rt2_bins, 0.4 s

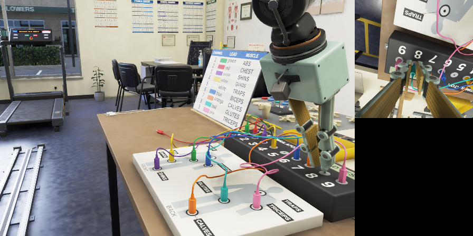R 930 -681 883, 42 7 -90, -17 98 0, 12. Base. Camera 454 -1122 1117, 33 91 -25, 94 -34 0

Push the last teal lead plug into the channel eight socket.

0 127 128 123 128 128 128 255 128 128 128
